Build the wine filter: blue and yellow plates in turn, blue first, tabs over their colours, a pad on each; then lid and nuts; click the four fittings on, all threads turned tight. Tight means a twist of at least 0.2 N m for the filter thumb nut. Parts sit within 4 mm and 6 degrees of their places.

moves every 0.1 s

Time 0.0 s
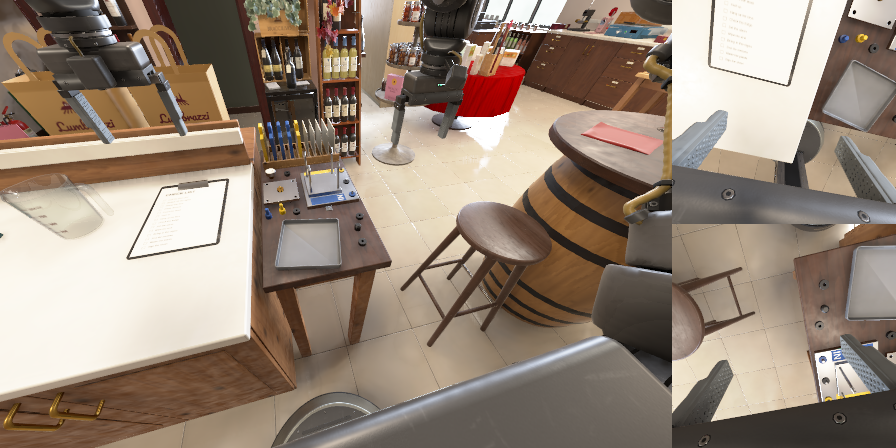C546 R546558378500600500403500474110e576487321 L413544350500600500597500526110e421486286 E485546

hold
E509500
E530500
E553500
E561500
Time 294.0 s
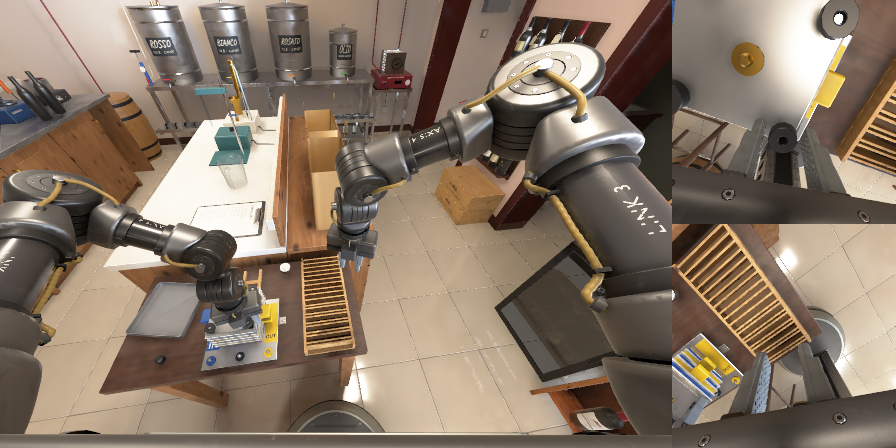C546 R508625335500600500597500475030e560523327 L437663311500600500595500530036e387559317 E500546

hold
L500500500500475500500
L500500500500450500500
L500500500500435500500e498504498
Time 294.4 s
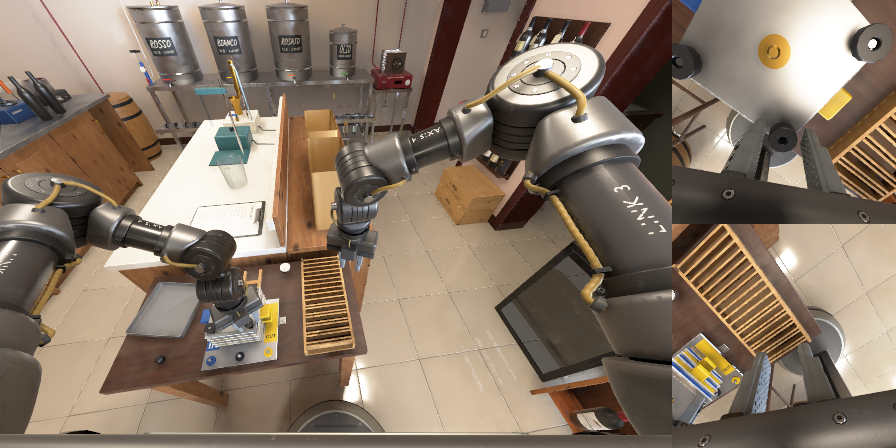C546 R508625335500600500597500475030e560523327 L437663311500600500575500566036e386560317 E500546

L500499500500434500500
L500500500500433500500
L501500499500433500500e497502499
L500500500501433500500
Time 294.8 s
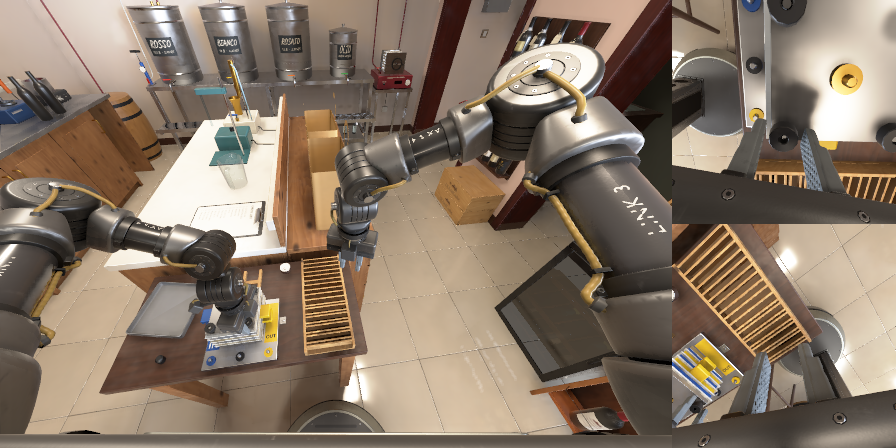C546 R508625335500600500597500475030e560523327 L437663311500600500494500600036e385561316 E500546

L500499500501433500500
L500500500500434500500
L500500499500434500500e499503499
L500500499500433500500
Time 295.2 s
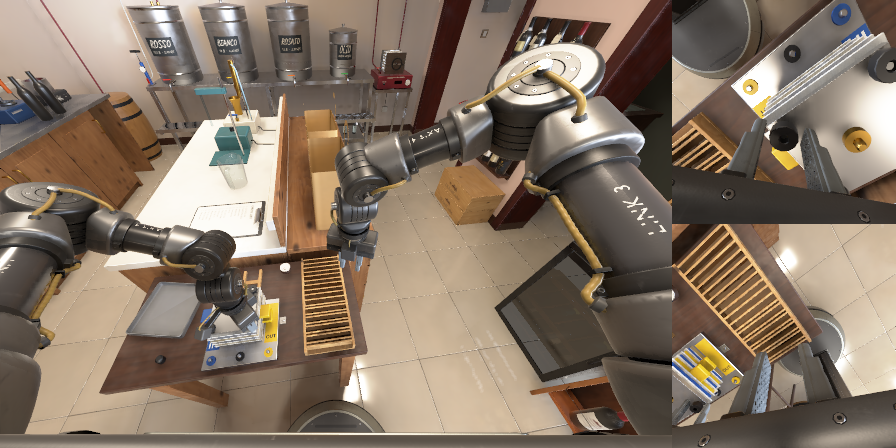C546 R508625335500600500597500475030e560523327 L437663311500600500419500558036e384563315 E500546

L500500500500433500500
L500500500500433500500e499503499
L501500500500433500500
L501500500500434500500
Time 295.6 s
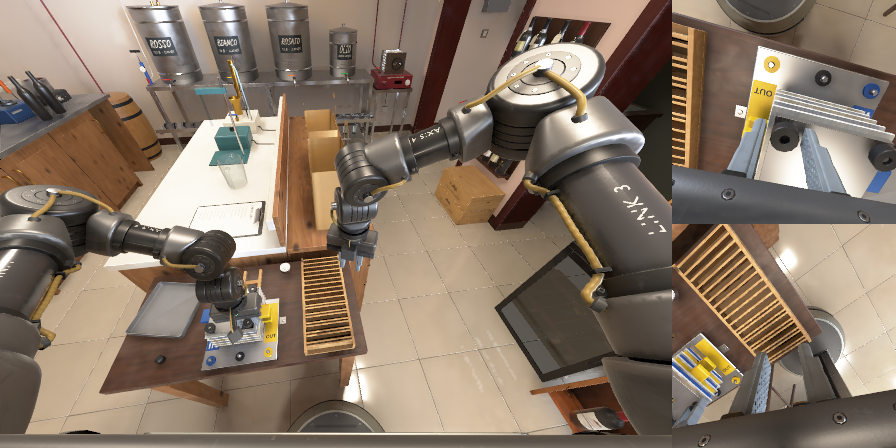C546 R508625335500600500597500475030e560523327 L437662311500600500404500472036e384564315 E500546

L500500500500433500500
L500500500500433500500e499502499
L500500499500433500500
L500499500500433500500
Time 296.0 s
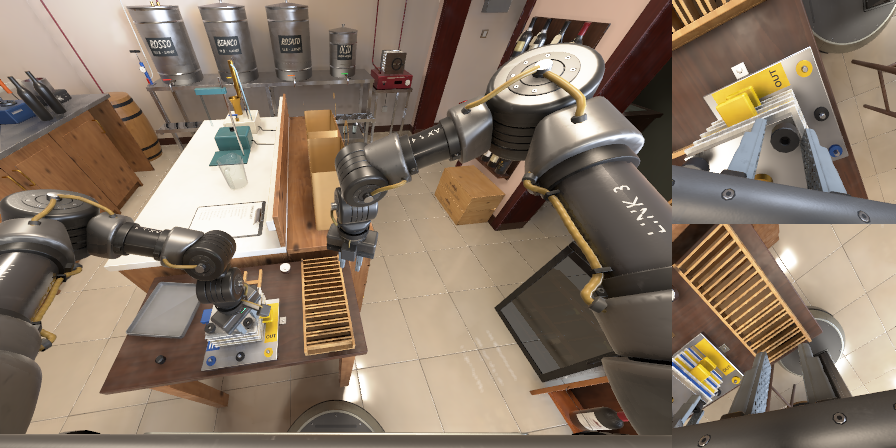C546 R508625335500600500597500475030e560523327 L437663311500600500462500408036e383565314 E500546

L500500500500433500500e499503499
L500500500500433500500
L500500500500434500500
L500500500500433500500e497504498
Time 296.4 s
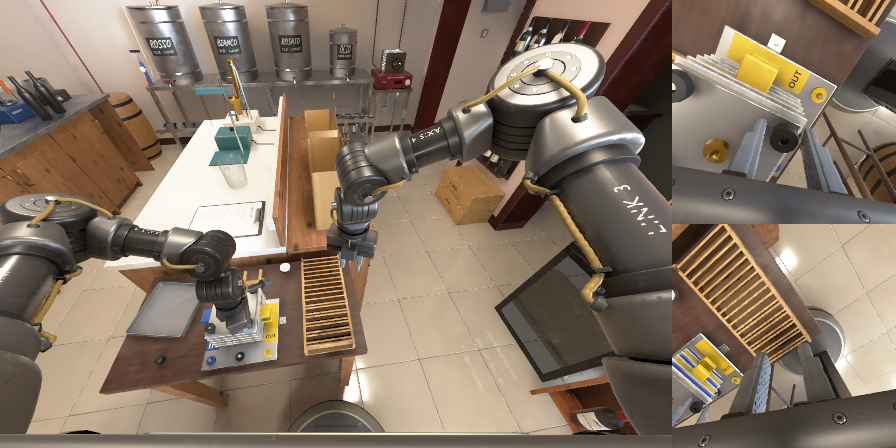C546 R508625335500600500597500475030e560523327 L437663311500600500549500413036e382567314 E500546

L500500500500438500464
L500500500500458500500
L500500500500484500500
L500500500500519500500e500497501
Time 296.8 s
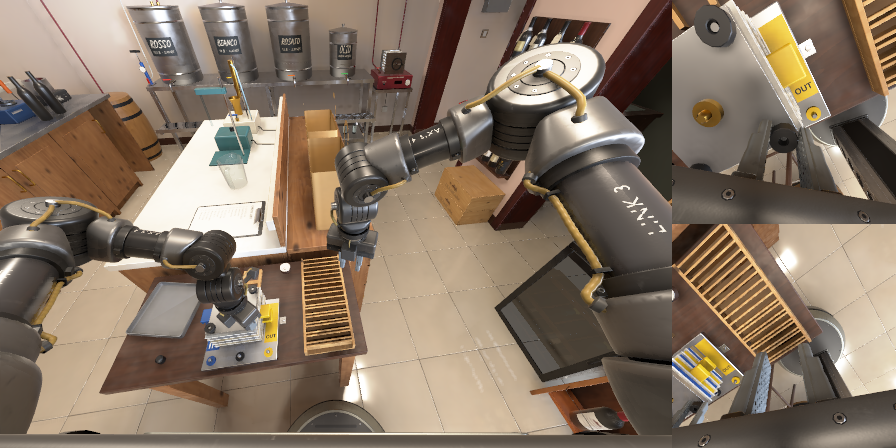C546 R508625335500600500597500475030e560523327 L437663311500600500582500443026e382568313 E500546

L500500500500547500500
L500500500500563500500
L500500500500567500500e501495502
L500500500500567500500
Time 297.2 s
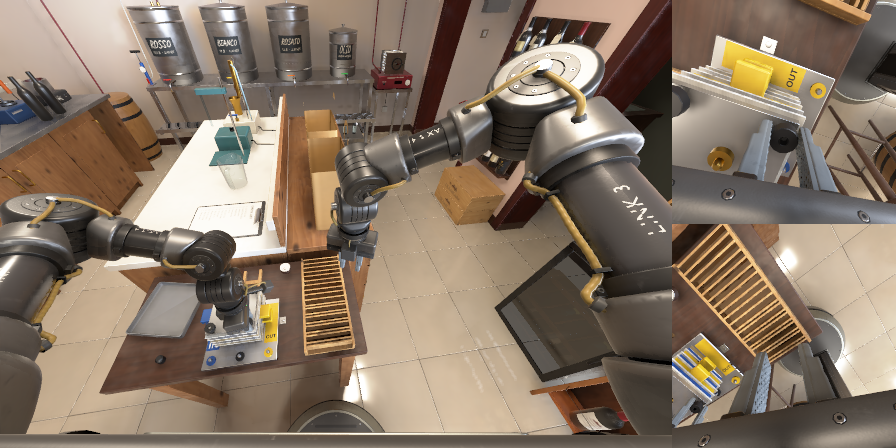C546 R508625335500600500597500475030e560523327 L437663311500600500514500401026e382567314 E500546

L500500500500566500500
L500500500500566500500
L500500501500567500500e502495502
L500500501500566500500
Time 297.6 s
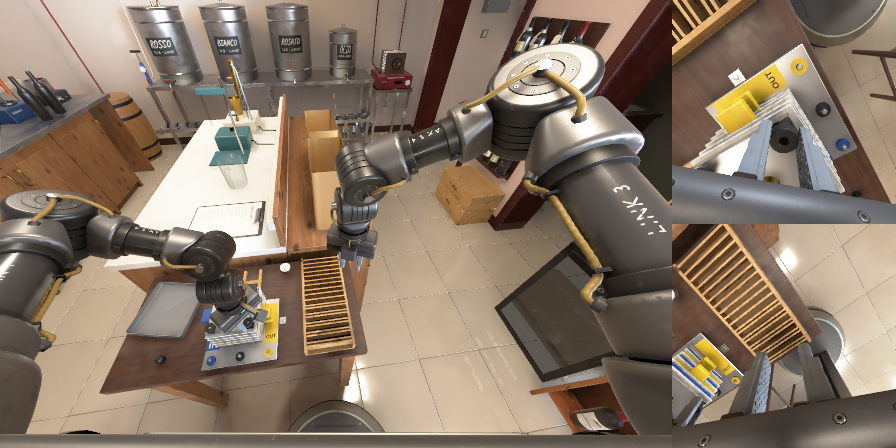C546 R508625335500600500597500475030e560523327 L437663311500600500432500427026e383566314 E500546

L500500501500567500500
L500500501500567500500e501495502
L500500501500567500500
L500500501500566500500
